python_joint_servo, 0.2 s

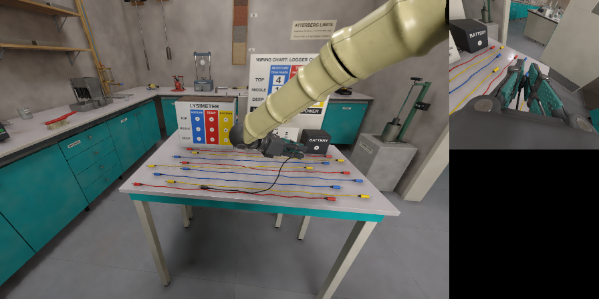R joints 146 5 32 109 95 97 140, 718 -205 1019, 26 -91 -33, -96 -28 1, 12. Torso joints 442. Base. Camera 142 7 1319, 88 9 -47, 10 -99 0
arm.servo_j([2.546, 0.092, 0.556, 1.908, 1.660, 1.692, 2.450])
arm.gripper.move(0.012)
torso.move(0.442)
base.move(0.000, 0.000, 0.000)

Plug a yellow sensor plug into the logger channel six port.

arm.servo_j([2.500, 0.120, 0.478, 1.939, 1.660, 1.668, 2.536])
arm.gripper.move(0.000)
